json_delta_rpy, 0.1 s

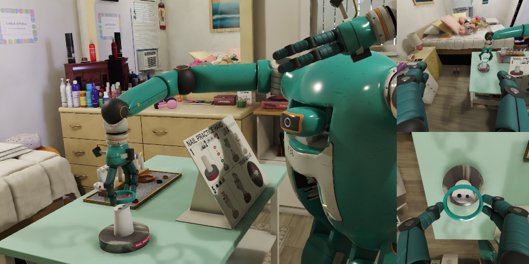R 587 -227 146, 1 0 -100, -70 -71 -1, 69, tips 0 -43 146, 12 43 146, -12 43 147. L 355 230 509, 73 -57 -37, -65 -74 -15, 126, tips 0 75 145, 12 -74 147, -12 -74 147. Base. Camera 799 849 564, -38 -90 -23, -92 40 -5

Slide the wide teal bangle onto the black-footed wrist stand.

{"right": {"position": {"x": 0.6, "y": -1.0, "z": -3.5}, "grip": 0.43}}
